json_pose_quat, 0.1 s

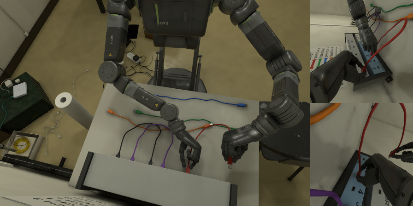R 639 129 848, 93 -5 -37, 5 100 0, 4, tips 15 33 124, 15 61 126, 6 43 73, -10 40 64, -21 39 57. L 613 261 965, 72 -4 -69, 5 100 0, 3, tips 15 -34 124, 16 -58 125, 7 -45 63, -10 -43 56, -22 -41 51. Camera 756 89 1653, -41 -15 -90, -17 98 -9
{"right": {"position": [0.639, 0.129, 0.848], "rotation": [0.559, 0.023, 0.829, -0.014], "gripper": 0.004, "thumb": [0.015, 0.033, 0.124], "index": [0.015, 0.061, 0.126], "middle": [0.006, 0.043, 0.073], "ring": [-0.010, 0.040, 0.064], "little": [-0.021, 0.039, 0.057]}, "left": {"position": [0.613, 0.261, 0.965], "rotation": [0.392, 0.025, 0.920, -0.009], "gripper": 0.003, "thumb": [0.015, -0.034, 0.124], "index": [0.016, -0.058, 0.125], "middle": [0.007, -0.045, 0.063], "ring": [-0.010, -0.043, 0.056], "little": [-0.022, -0.041, 0.051]}}

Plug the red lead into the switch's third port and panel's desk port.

{"right": {"position": [0.640, 0.131, 0.847], "gripper": 0.000, "thumb": [0.015, 0.037, 0.124], "index": [0.016, 0.056, 0.126], "middle": [0.006, 0.043, 0.075], "ring": [-0.010, 0.040, 0.066], "little": [-0.021, 0.039, 0.059]}, "left": {"position": [0.612, 0.260, 0.965], "gripper": 0.000, "thumb": [0.017, -0.048, 0.119], "index": [0.018, -0.044, 0.120], "ring": [-0.010, -0.044, 0.055], "little": [-0.021, -0.041, 0.051]}}
